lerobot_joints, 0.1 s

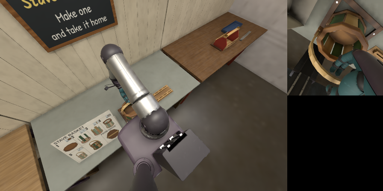R joints 2 74 -1 81 -3 75 1, 349 -13 237, -100 2 -6, 6 -6 -100, 27, tips 15 25 124, 24 68 125, 6 68 125, -10 41 62, -22 40 57. Torso joints 967. Base. Camera -5 115 1033, 37 -29 -88, -61 -79 0
{"j1.pos": 2.4, "j2.pos": 73.7, "j3.pos": -1.0, "j4.pos": 80.7, "j5.pos": -2.5, "j6.pos": 75.0, "j7.pos": 1.4, "grip.pos": 29, "thumb_x.pos": 15.1, "thumb_y.pos": 25.4, "thumb_z.pos": 124.4, "index_x.pos": 23.7, "index_y.pos": 67.8, "index_z.pos": 125.5, "middle_x.pos": 6.2, "middle_y.pos": 67.9, "middle_z.pos": 125.2, "ring_x.pos": -9.8, "ring_y.pos": 40.7, "ring_z.pos": 62.5, "little_x.pos": -21.6, "little_y.pos": 40.1, "little_z.pos": 56.7, "t1.pos": 966.7, "forward.pos": 0.0, "left.pos": 0.0, "turn_left.pos": 0.0}

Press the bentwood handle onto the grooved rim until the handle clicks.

{"j1.pos": 2.4, "j2.pos": 74.3, "j3.pos": -1.0, "j4.pos": 78.6, "j5.pos": -2.5, "j6.pos": 76.4, "j7.pos": 1.3, "grip.pos": 27, "thumb_x.pos": 15.0, "thumb_y.pos": 26.5, "thumb_z.pos": 124.4, "index_x.pos": 23.7, "index_y.pos": 67.3, "index_z.pos": 125.6, "middle_x.pos": 6.2, "middle_y.pos": 67.6, "middle_z.pos": 125.2, "ring_x.pos": -9.8, "ring_y.pos": 40.8, "ring_z.pos": 63.8, "little_x.pos": -21.9, "little_y.pos": 40.2, "little_z.pos": 57.5, "t1.pos": 966.7, "forward.pos": -0.1, "left.pos": -0.1, "turn_left.pos": 0.0}
